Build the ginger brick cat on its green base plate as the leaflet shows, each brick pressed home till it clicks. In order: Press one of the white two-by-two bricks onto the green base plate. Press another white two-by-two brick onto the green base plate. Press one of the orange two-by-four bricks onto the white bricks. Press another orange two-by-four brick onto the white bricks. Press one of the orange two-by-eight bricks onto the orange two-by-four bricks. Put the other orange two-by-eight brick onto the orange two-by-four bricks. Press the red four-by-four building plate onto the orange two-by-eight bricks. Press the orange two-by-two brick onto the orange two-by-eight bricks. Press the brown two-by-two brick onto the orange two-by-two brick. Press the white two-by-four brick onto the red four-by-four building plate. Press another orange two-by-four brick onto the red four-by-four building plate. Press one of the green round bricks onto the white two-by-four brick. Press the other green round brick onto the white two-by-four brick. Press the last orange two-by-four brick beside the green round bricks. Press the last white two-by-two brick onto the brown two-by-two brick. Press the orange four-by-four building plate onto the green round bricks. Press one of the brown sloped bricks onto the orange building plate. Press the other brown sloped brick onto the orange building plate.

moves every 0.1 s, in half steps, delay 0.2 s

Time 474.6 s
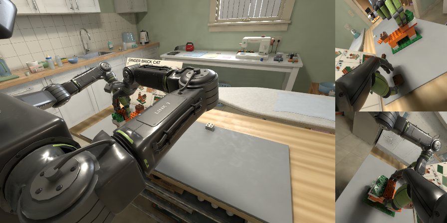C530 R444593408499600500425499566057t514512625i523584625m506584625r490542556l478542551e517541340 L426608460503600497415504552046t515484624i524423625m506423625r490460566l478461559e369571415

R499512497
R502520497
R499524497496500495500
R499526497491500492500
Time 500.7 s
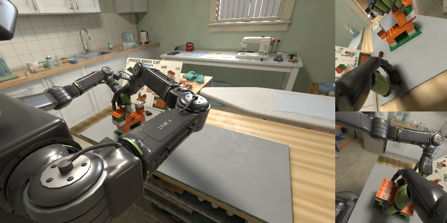C530 R441591406479594471425503566043t516507619i517584620m506545563r490543556l478541551e513559344 L427615461503600497415504552036t516477624i524427625m506427625r490460566l479461559e370574414

R499476497t500499500i500500501m500500501r500500501l500500501 Li500506500m500505500
R499482497t500501497i498499493m500498511r500497510l501498508 Li500507500m500506500
R499490494504500498500t500509489i499492485 L499494497i500507500m500506500
R497498493509500494500t500511486i500492486m500499509 L499488497t501497499i500503499m500501499
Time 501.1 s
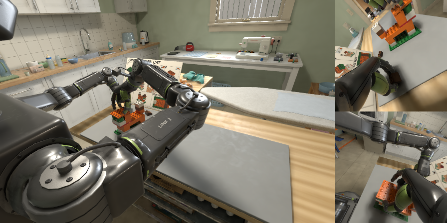C530 R441587405479594471425503566043t516507621i517584622m506545563r490543556l478542551e513557345 L427615461503600498415504552031t515477624i524432626m506432626r490460566l479461560e370574414

R497502491511500491500t500510489i501491492 L499476497t502481496i499507497m499506497r500500498l500500498
R497502491511498491500t501508495i501491499 L501464496t503466490i498513495m499512494r500500497
R497502493512498494500t502512498i502488500 L501456496t504460484i497519493m499517492l501500497e501474506
R497502493510500492500i501495500 L499452497t504462485r500500497
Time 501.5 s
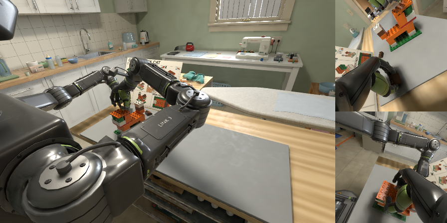C530 R440586405483596476425503566026t516518608i516575607m506543574r490540566l479539559e514556344 L427613461503600498415504552028t515478624i524436626m506435625r490460566l479461559e370573414

R497502491510500492500t501507500i501495500 L499460497t505462484i497521492m499519491r500500497l501499497
R497504491510500492500t500503500 L501476496r500500497
R498504492511500491500t499495500i500497499 L502486497r500500497l500500498
R497502493513500492500t500503497i501490496m500500497r500501498l500500498 L502492497t504462484r500500497l500500498
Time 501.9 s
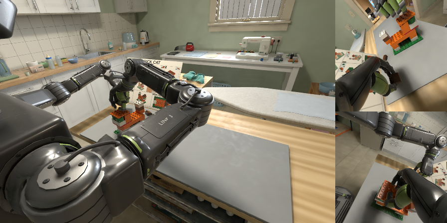C530 R440587404489598484425502566010t518529606i518566608m506544574r490540566l479539559e515554343 L427604461503600498415504552025t515475624i523435626m506435625r490460562l479460556e369569415

R496502492512500494500t500500499i500498499m500500499r500501500l500499500
R497502491510500492500t501509497i501493497m500500498r500501498l500500499 Li497522492m500519492r500499497l500499498
R496502492510500492500t500500501i499505502m500500502r500500501l500500501
R497502493510498492500
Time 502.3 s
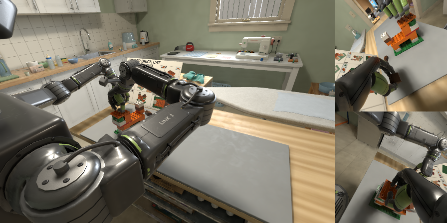C530 R439589403495600493425501566005t517530605i519558606m506543572r490540565l479539558e516553342 L427603461503600497415504552025t515475624i523435625m505435625r490460559l479460553e370568415

R499508494t500497502 Lr499499499l500499499
R501514496501500498500
R501518496e500504500
R499516497 Lm499519491r500499499
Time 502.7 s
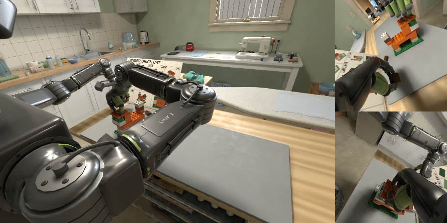C530 R439590403500600499424501565007t517531606i518563607m506543574r490540566l478539559e516552342 L427603461503600498415504552025t515475624i523435626m506435625r490459557l479459552e370568415

R501522496
R501530496i500501502
R502538497498500499500
R501542498t500503499i500499501m500500499r500500499
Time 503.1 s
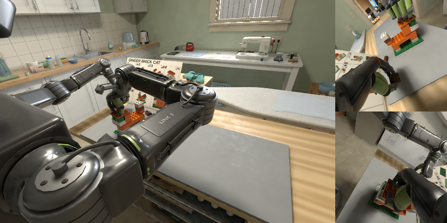C530 R439592403500600500424500565007t518530606i518562606m506543574r490540566l478539559e517552342 L427602460503600498415504552025t515475624i523435626m506435625r490458556l478458551e370568415

R502542497t500507498i500496500m500500497r500500497l501500497
Rt501510497i501492499
R501532498t501512496i501490498m500500497r500500497
R501520498t501509498i501492499m500500497r500500497l501501498
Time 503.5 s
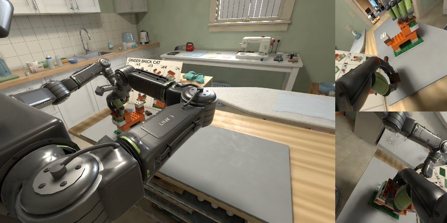C530 R439592402500600501425500566007t517531605i518563605m506544573r490540565l478539559e517553342 L427602460503600498415504552025t515475624i523435626m506435625r490458556l478458551e370568415

R502504497t500504500i501494500m500500497l500500498
R506490492r500500498l500500498
R506480492t499497502i499501502m499500500r500501500l501500500
R503474495t499492503i499506503m500500502r500500502l500500502
